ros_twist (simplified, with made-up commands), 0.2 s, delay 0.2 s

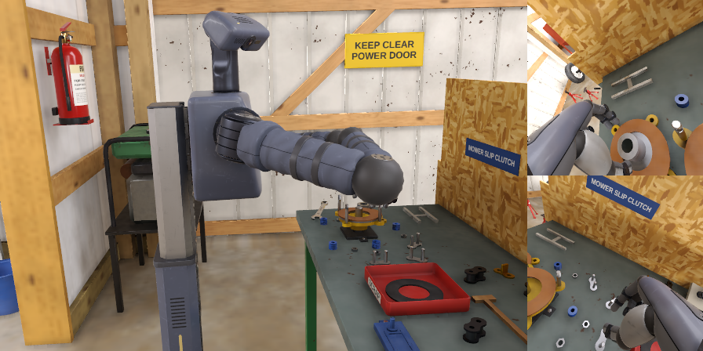R 452 -91 167, -2 26 -97, 100 -6 -4, 10, tips 15 29 125, 16 64 125, 6 44 75, -10 40 66, -21 39 59. L 533 257 93, 0 0 -100, -97 -25 0, 60, tips 15 -9 124, 23 -84 126, 6 -85 125, -10 -40 66, -21 -39 60. Base. Camera -8 -1247 553, 12 96 -24, 99 -13 -3

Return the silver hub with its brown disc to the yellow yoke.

right_twist: {linear: {x: 0.000, y: 0.000, z: 0.000}, angular: {x: 0.00, y: 0.00, z: 0.00}}
right_gripper: {position: 0.010}
right_thumb: {thumb_x: 0.000, thumb_y: 0.000, thumb_z: 0.000}
right_index: {index_x: 0.000, index_y: 0.000, index_z: 0.000}
right_middle: {middle_x: 0.000, middle_y: 0.000, middle_z: 0.000}
right_ring: {ring_x: 0.000, ring_y: 0.000, ring_z: 0.000}
right_little: {little_x: 0.000, little_y: 0.000, little_z: 0.000}
left_twist: {linear: {x: 0.002, y: -0.001, z: -0.003}, angular: {x: 0.00, y: 0.00, z: 0.00}}
left_gripper: {position: 0.060}
left_thumb: {thumb_x: 0.000, thumb_y: 0.000, thumb_z: 0.000}
left_index: {index_x: 0.000, index_y: 0.000, index_z: 0.000}
left_middle: {middle_x: 0.000, middle_y: 0.000, middle_z: 0.000}
left_ring: {ring_x: 0.000, ring_y: 0.000, ring_z: 0.000}
left_little: {little_x: 0.000, little_y: 0.000, little_z: 0.000}
cmd_vel: {linear: {x: 0.000, y: 0.000}, angular: {z: 0.00}}
